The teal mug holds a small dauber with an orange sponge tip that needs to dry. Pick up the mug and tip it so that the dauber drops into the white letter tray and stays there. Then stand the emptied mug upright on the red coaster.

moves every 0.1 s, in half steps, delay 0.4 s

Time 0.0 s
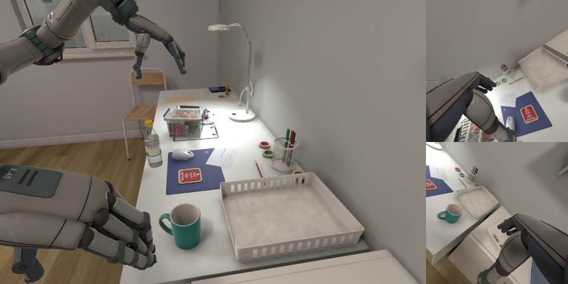C529 R462552288501600501594499533093t515490622i521603619m504605623r487605619l472601598e390472214 L461526396500600500405500468093t515510622i521397619m504395623r487394619l472398598e368511427

hold
L503508488497498498500
L507522467491496496500e508514503
L512538448486496493500
L515552433482494491500
L516562427480492490500
L515566426480492490500
L514568431479492491500
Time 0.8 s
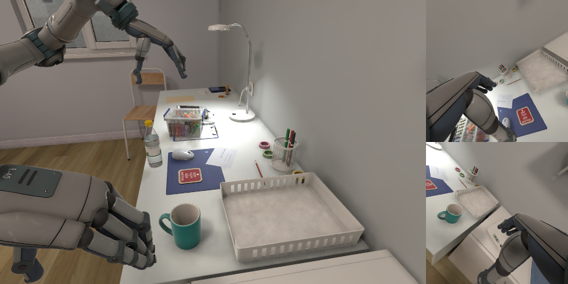C529 R462552288501600501594499533093t515490622i521603619m504605623r487605619l472601598e390472214 L462529391502600496406500466093t515510622i521397619m504395623r487394619l472398598e369512427

L513570432479494491500
L514574435480494490500
L513578439480492490500
L513580444479492491500
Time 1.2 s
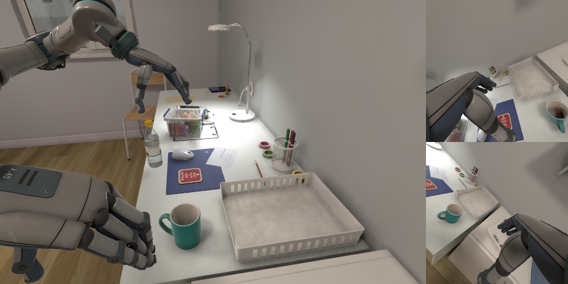C529 R462552288501600501594499533093t515490622i521603619m504605623r487605619l472601598e390472214 L466543375509598482408501460093t515510622i521397619m504395623r487394619l472398598e371515427

L513584444479492491500
L513584451480492490500
L511584457480492490500
L510570470484494492500
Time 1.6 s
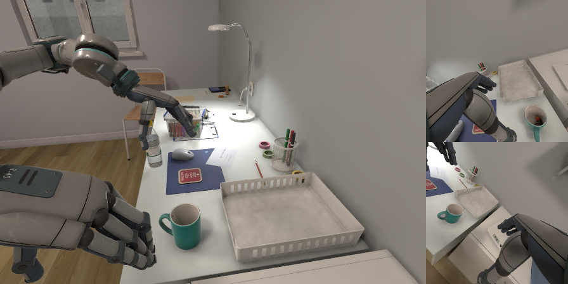C529 R462552288501600501594499533093t515490622i521603619m504605623r487605619l472601598e390472214 L470559361517593469411501455093t515510622i521397619m504395623r487394619l472398598e376517427

L507556478487494494500
L505534489491496496500
L502514497
hold
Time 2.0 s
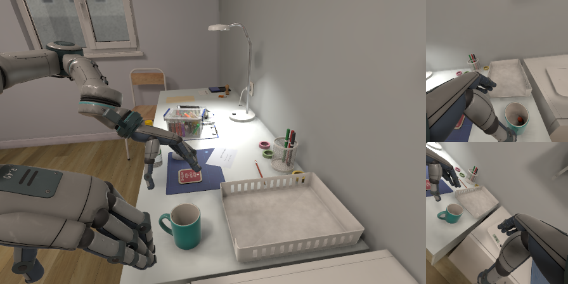C529 R462552288501600501594499533093t515490622i521603619m504605623r487605619l472601598e390472214 L472575352524588458413501451093t515510622i521397619m504395623r487394619l472398598e384521425

hold
hold
hold
L502500501
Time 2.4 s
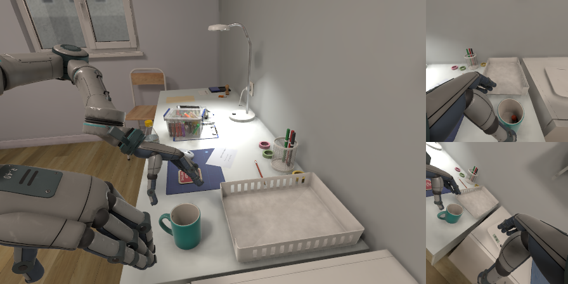C529 R462552288501600501594499533093t515490622i521603619m504605623r487605619l472601598e390472214 L474583349528584453414500448093t515510622i521397619m504395623r487394619l472398598e387524425

L502498501
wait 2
L501504498t500499500i500501500m500501500r500501500l500501500
L505518492t500496501i500502501r500504500l500502501
L510536485t500483502i500508502m500505501l500502501
L514550478t500495501i500502501m500502500
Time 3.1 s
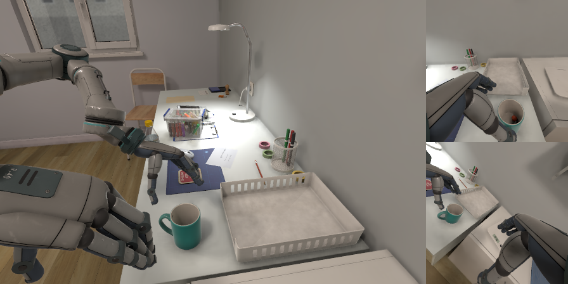C529 R462552288501600501594499533093t515490622i521603619m504605623r487605619l472601598e390472214 L474583349528584453414500448093t515510622i521397619m504395623r487394619l472398598e387524425

L515558474t500483501i500507502m500505501
L514554475t500501500i500499500m500501500e534536481
L511546479t500488499i500506501m500504500
L511534483t500512498i500496499m500499499l500501501
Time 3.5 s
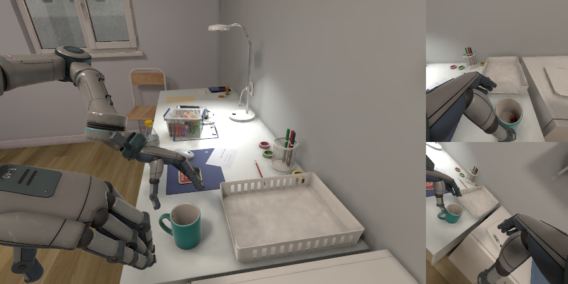C529 R462552288501600501594499533093t515490622i521603619m504605623r487605619l472601598e390472214 L475586347528584453414500448092t515505623i521399620m504397623r488398620l472400599e390525423

L508522488t500511498
L502512494
hold
Ll500499500
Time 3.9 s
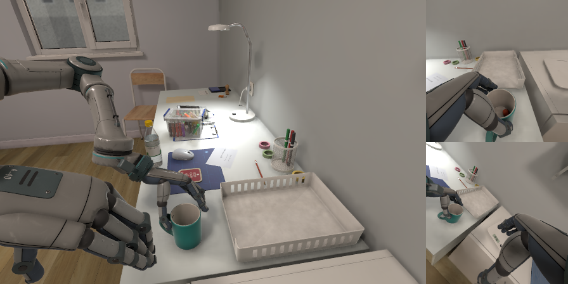C529 R462552288501600501594499533093t515490622i521603619m504605623r487605619l472601598e390472214 L478598342528584454414500448078t515495624i521403621m504400624r488398619l472401599e397532420

hold
Lt500494500i500505501m500506500r500506500l500504502
Lt500488500i500511503m500512500r500512500l500509504
Lt500488500m500512500r500512500l500509504
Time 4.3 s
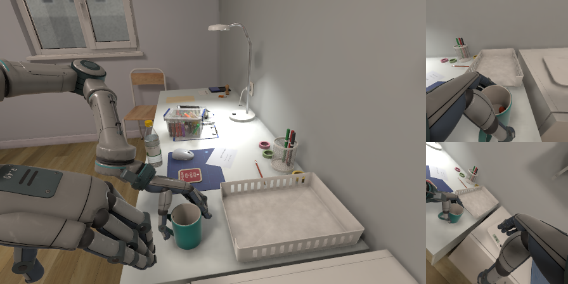C529 R462552288501600501594499533093t515490622i521603619m504605623r487605619l472601598e390472214 L479601341528584454414500448091t515506622i521400620m504399623r488398619l472402600e400534418

Lt500489500i500503501m500512500r500511500l500509503
Lt500492500i500492498m500512500r500511500l500509503
Lt500503500m500512500r500512500l500508502
Lt500497500i500505501m500501500r500501500l500501500
Lt501480499i499516503m500503499r500497500
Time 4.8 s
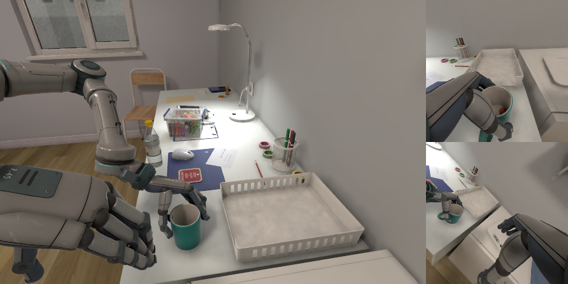C529 R462552288501600501594499533093t515490622i521603619m504605623r487605619l472601598e390472214 L479601341528584454414500448076t515498622i521406622m504407623r488407620l472407603e400534418

Lt502463494i499523503m500505499r500496500
Lt502462492i499520501m500510498r500501500
L502498501t502461491i500521501m500514498r500505500l500501501
L503486499t502460490m500515498l500504501
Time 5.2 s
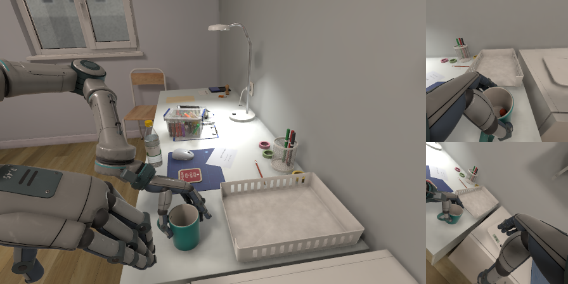C529 R462552288501600501594499533093t515490622i521603619m504605623r487605619l472601598e390472214 L479601341528584454414500448073t515498622i521402621m504418623r488420620l472417606e400534418

L506468502i500517501r500505499
L518444505m501513498
L535428508
L547436509
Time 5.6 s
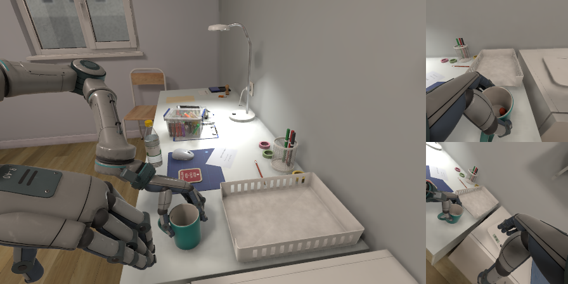C529 R462552288501600501594499533093t515490622i521603619m504605623r487605619l472601598e390472214 L479601341528584454414500448064t515493623i521413623m504416623r487417620l472415605e399534418

L549458508
L534478506
Li499515500m500516497r501504500
hold
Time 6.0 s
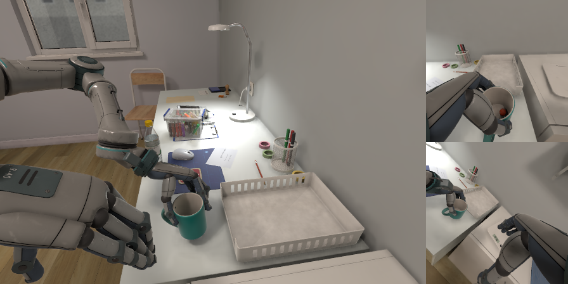C529 R462552288501600501594499533093t515490622i521603619m504605623r487605619l472601598e390472214 L482592341528584453414500448063t515494623i521414623m504416623r487419619l472419606e399531419

hold
hold
hold
hold
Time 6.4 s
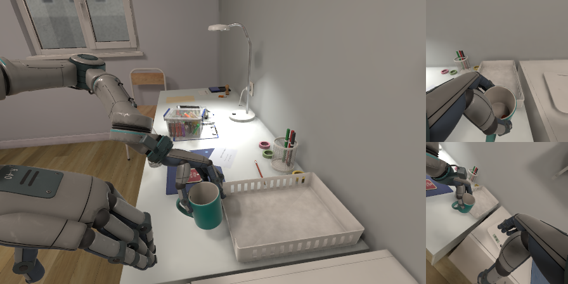C529 R462552288501600501594499533093t515490622i521603619m504605623r487605619l472601598e390472214 L490585343528584453414499448063t515493623i521414623m505415623r487420619l472419606e401530418

L497502501
hold
L500500500
hold
hold
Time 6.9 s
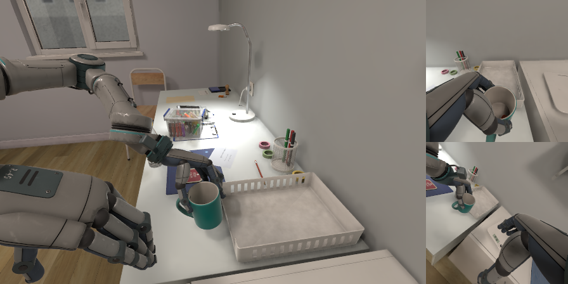C529 R462552288501600501594499533093t515490622i521603619m504605623r487605619l472601598e390472214 L490585343528584453414500448063t515493623i521414623m504415623r487420619l472419606e401530418

L512496500491496503500
L523494501481490507500
L535494501476486511500
L539496502472486513500
L541496503470484514500e515512488
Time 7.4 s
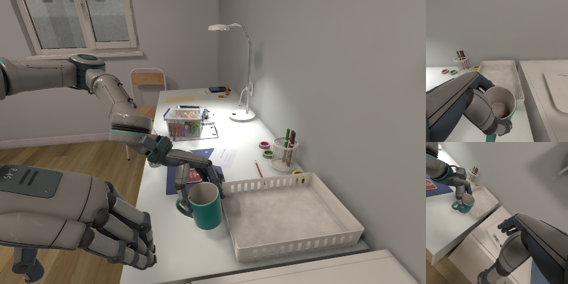C529 R462552288501600501594499533093t515490622i521603619m504605623r487605619l472601598e390472214 L490585343528584453414500448063t515493623i521414623m504415623r487420619l472419606e401530418

L538496503470484514500
L537502502470484514500
L539502502468484513500
L539504502470484514500
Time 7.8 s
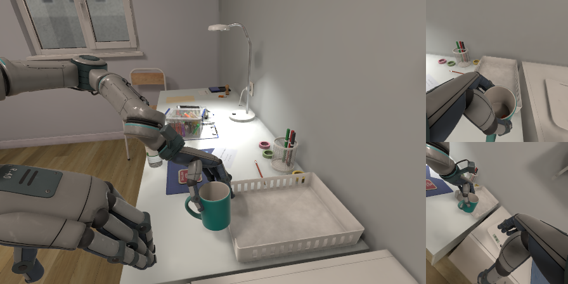C529 R462552288501600501594499533093t515490622i521603619m504605623r487605619l472601598e390472214 L497584343527577442420484442063t515493623i521414623m504415623r487420619l472419606e404530417

L538504503470484514500
L537506502470484514500
L537506502471484512500
L534506503471484512500
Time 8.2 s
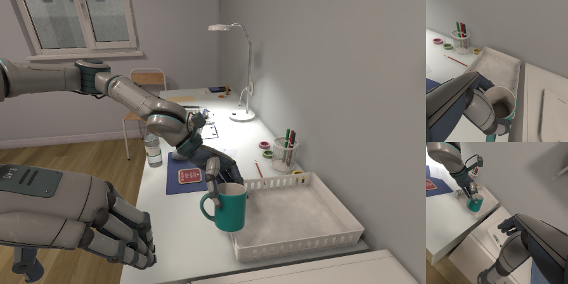C529 R462552288501600501594499533093t515490622i521603619m504605623r487605619l472601598e390472214 L505583343528564428430462439063t515493623i521414623m504415623r487420619l472419606e407533414

L532506502470484514500
L532506502470484514500
L531504504470482514500
L529506502470484514500e509524482
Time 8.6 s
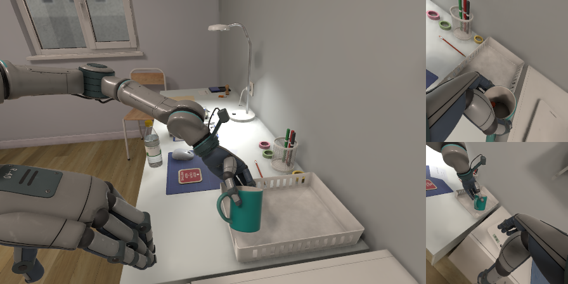C529 R462552288501600501594499533093t515490622i521603619m504605623r487605619l472601598e390472214 L514584343532549419442442443063t515493623i521414623m504415623r487420619l472419606e411535411

L527506503470484514500
L525508502470484514500
L525504502470484514500
L522506503470484514500
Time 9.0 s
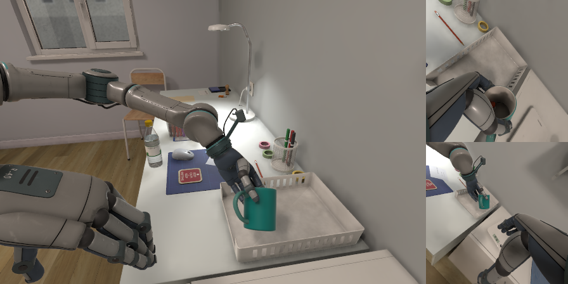C529 R462552288501600501594499533093t515490622i521603619m504605623r487605619l472601598e390472214 L521584343538533414455425452063t515493623i521414623m504415623r487420619l472419606e414538407

L519506503471482512500
L518506502468482513500
L518508502468484513500
L515508503470484514500
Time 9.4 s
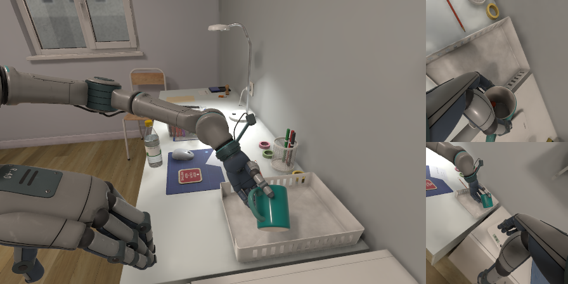C529 R462552288501600501594499533093t515490622i521603619m504605623r487605619l472601598e390472214 L528585344546517413469411466063t515493623i521414623m504415623r487420619l472419606e416543403

L511508502470484514500
L509508504470484514500
L508510503470484514500
L506510502470484514500
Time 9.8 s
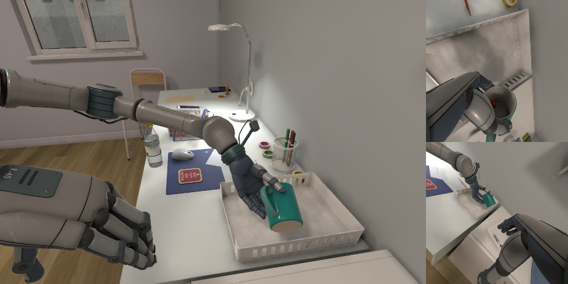C529 R462552288501600501594499533093t515490622i521603619m504605623r487605619l472601598e390472214 L532586345556501417480403485063t515493623i521414623m504415623r487420619l472419606e418547399

L505510503470484514500e497512493
L503508502471484512500e498510496
L505508503471484512500e498510496
L503506502473486511500e498508496
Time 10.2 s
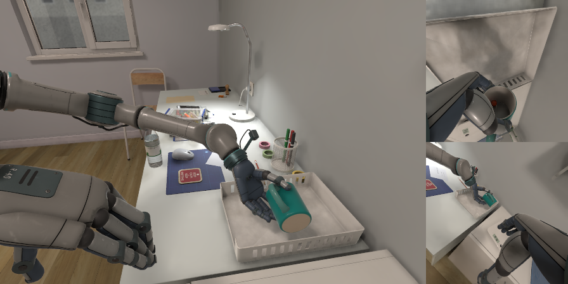C529 R462552288501600501594499533093t515490622i521603619m504605623r487605619l472601598e390472214 L535587346565491425490401504063t515493623i521414623m504415623r488420619l472419606e418551397

L502506504477490509500
L502506504480490509500t501460489i500514500m499516497r500503501
L503506502480490509500e499506497
L503502502480490509500
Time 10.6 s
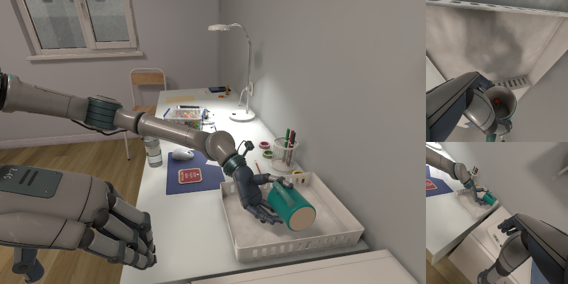C529 R462552288501600501594499533093t515490622i521603619m504605623r487605619l472601598e390472214 L537590347576480438498404528063t515493623i521414623m504415623r488420619l472419606e417554395

L504504505480490509500
L502504504480490509500
L502506504477488509500
L504506505477488509500
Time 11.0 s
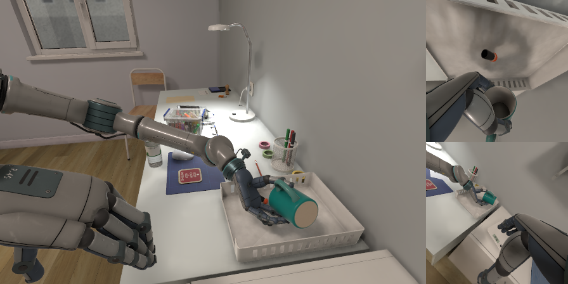C529 R462552288501600501594499533093t515490622i521603619m504605623r487605619l472601598e390472214 L538591348582476448502410544063t515493623i521414623m504415623r487420620l472419606e417556394

L504506505477488509500
L502502504484492506500
hold
hold
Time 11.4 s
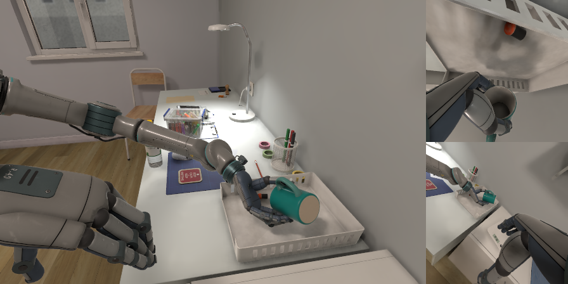C529 R462552288501600501594499533093t515490622i521603619m504605623r487605619l472601598e390472214 L538592350587475457503417555063t515493623i521414623m504415623r487420620l472419606e416558393

hold
hold
hold
L498496499
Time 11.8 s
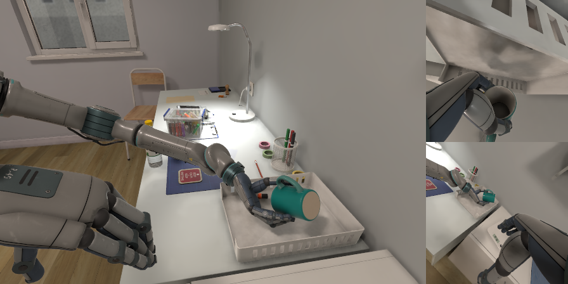C529 R462552288501600501594499533093t515490622i521603619m504605623r487605619l472601598e390472214 L539593351591475467503425566063t515493623i521414623m504415623r487420620l472419606e415560392

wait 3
L499494502509500508500t500461489
L496486502518498516500
L490478508525498521500e512424544
L482480512526498522500e512412544
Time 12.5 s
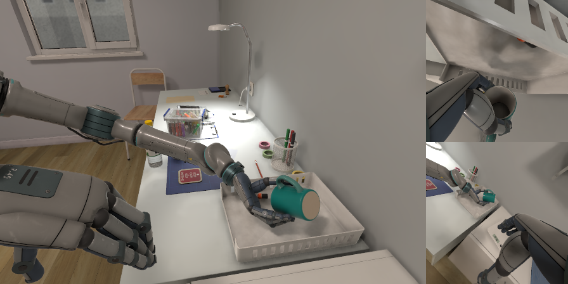C529 R462552288501600501594499533093t515490622i521603619m504605623r487605619l472601598e390472214 L539592351591475467503425566063t515493623i521414623m504415623r487420620l472419606e415560392

L478478524529496526500e507408540
L470480528527496527500
L464480534529496526500
L460480536529496526500
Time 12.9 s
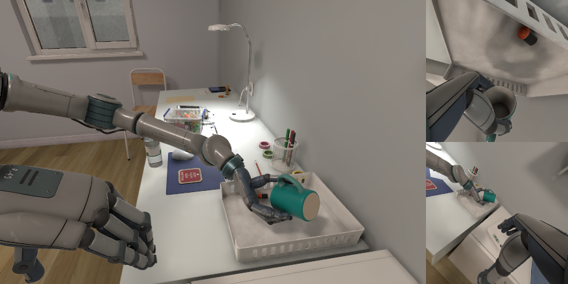C529 R462552288501600501594499533093t515490622i521603619m504605623r487605619l472601598e390472214 L538591351593488466511419558063t515493623i521414623m504415623r487420620l472419606e416551398

L458478539529496526500
L453478543527496527500
L448480543527494527500
L446478543529494526500
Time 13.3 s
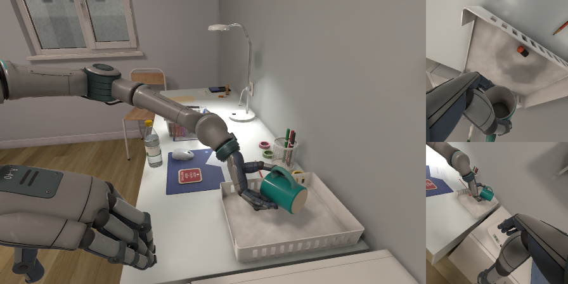C529 R462552288501600501594499533093t515490622i521603619m504605623r487605619l472601598e390472214 L531587356594512468525412541063t515493623i521414623m504415623r487419620l472419606e417533406

L443476547529496526500
L442478548527496527500
L442480546527496527500
L442480546529496526500
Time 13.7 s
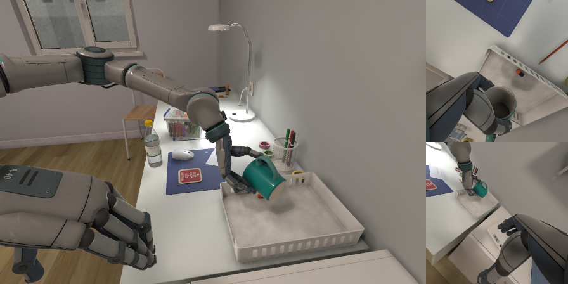C529 R462552288501600501594499533093t515490622i521603619m504605623r487605619l472601598e390472214 L521584365590536476542412524063t515493623i521414623m504415623r487419620l472419606e413523411

L442484546529496526500
L442490546527496527500
L443496544527496527500
L446500543527496527500
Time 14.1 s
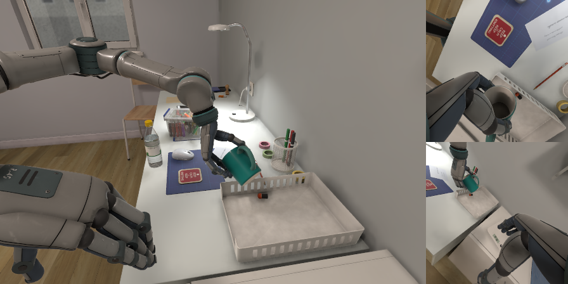C529 R462552288501600501594499533093t515490622i521603619m504605623r487605619l472601598e390472214 L507581376581557488558419508063t515493623i521414623m504415623r487419620l472419606e409518414

L448504540527496527500
L452508538527496527500e508500495
L457508534527496527500e513500492
L459512530527496527500e518494488
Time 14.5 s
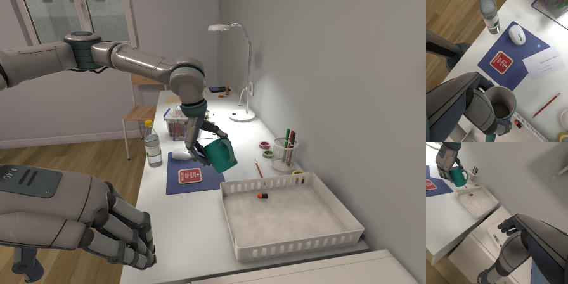C529 R462552288501600501594499533093t515490622i521603619m504605623r487605619l472601598e390472214 L496579385571571501571430496063t514493623i521414623m504415623r487419620l472419606e406514416

L464514526529496526500e524488482
L470518521529496526500e530488476
L475528517527496527500
L482534512527496527500
